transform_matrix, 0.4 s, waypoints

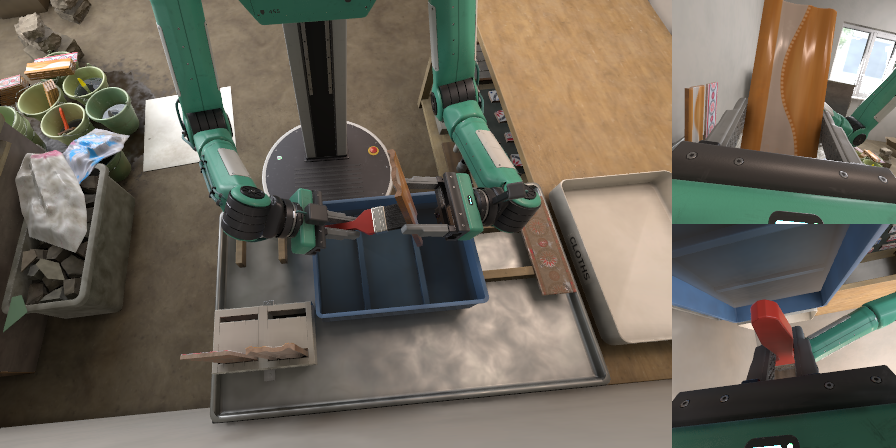R 553 44 939, -2 85 -53, -100 -2 2, 19. L 562 134 1040, 1 -97 23, -100 -1 0, 75. Base. Camera 815 12 1570, -40 0 -92, 7 100 -3
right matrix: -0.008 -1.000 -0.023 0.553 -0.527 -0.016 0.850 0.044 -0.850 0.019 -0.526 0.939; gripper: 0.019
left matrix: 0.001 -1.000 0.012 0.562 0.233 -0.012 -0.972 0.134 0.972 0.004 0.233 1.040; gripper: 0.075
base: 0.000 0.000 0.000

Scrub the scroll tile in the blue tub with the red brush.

right matrix: -0.008 -1.000 -0.019 0.548 -0.529 -0.012 0.849 0.059 -0.849 0.017 -0.529 0.896; gripper: 0.000
left matrix: 0.000 -1.000 0.014 0.562 0.236 -0.014 -0.972 0.133 0.972 0.003 0.236 1.041; gripper: 0.064
